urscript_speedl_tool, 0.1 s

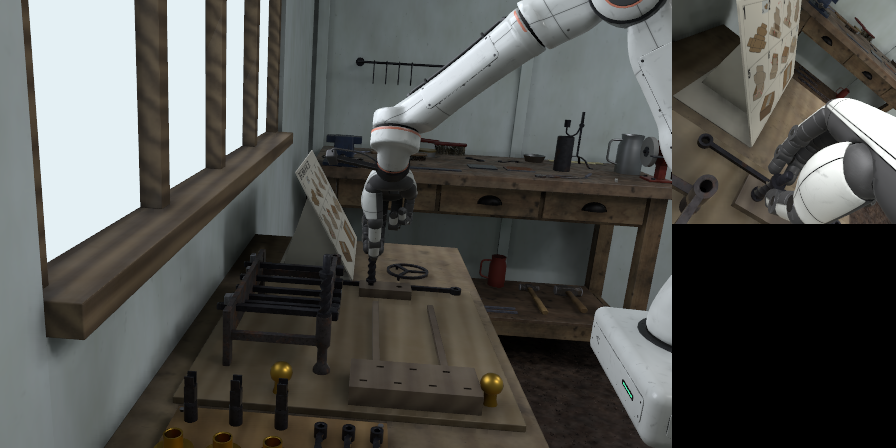R 99 365 1206, 0 100 0, 6 0 100, 16, tips 21 47 177, 34 86 178, 9 83 178, -14 57 94, -31 56 84. Base. Camera 481, 1 26 97, 100 -5 0

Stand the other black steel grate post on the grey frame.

speedl(in_tool([0.000, 0.000, 0.000, 0.00, 0.00, 0.00]), a=5)
rq_move(255)
set_thumb([0.000, -0.044, 0.001])
set_index([0.001, -0.012, 0.001])
set_middle([-0.010, 0.038, 0.001])
set_ring([0.000, 0.000, 0.000])
set_little([0.000, 0.000, 0.000])
set_base([0.000, 0.000, 0.00])
